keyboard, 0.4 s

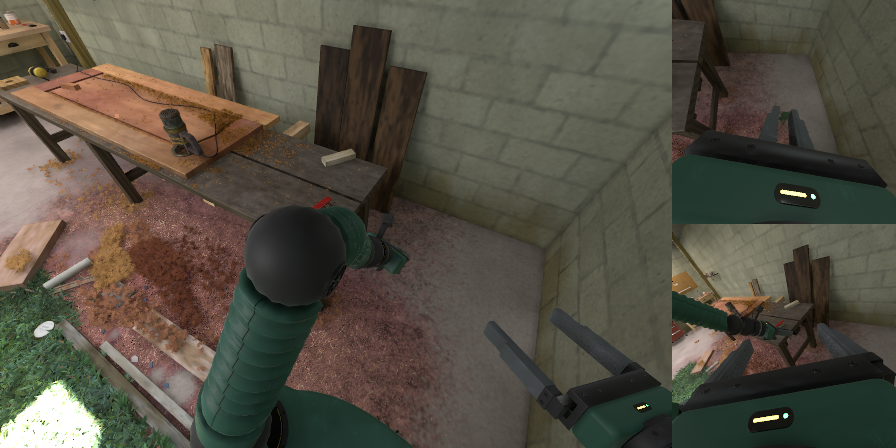R 282 403 163, -25 32 92, 97 13 22, 110. L 180 634 462, 53 70 48, 66 0 -75, 17. Base. Camera 969, 0 74 67, 100 0 0

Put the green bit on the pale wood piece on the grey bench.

L> x17 B 14 -2 1.0
